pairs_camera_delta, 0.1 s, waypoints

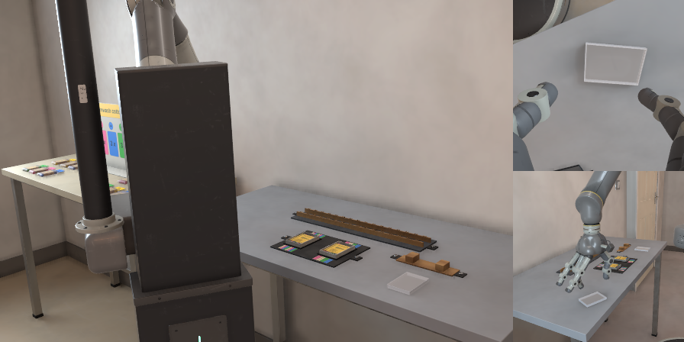R -123 104 1694, 5 97 26, -37 -22 90, 94, tips 0 -60 176, 30 123 159, 0 57 178, -30 124 157. Base. Camera 580, -5 -97 -24

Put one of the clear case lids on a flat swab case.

position x=-24 y=+11 z=+19 rotation rx=+0.2 ry=+2.0 rz=+0.9 grip=+1 thumb thumb_x=+0 thumb_y=-1 thumb_z=+0 index index_x=+0 index_y=+2 index_z=-2 middle middle_x=+0 middle_y=+0 middle_z=+0 | base forward=+1 left=+0 turn_left=+0.0
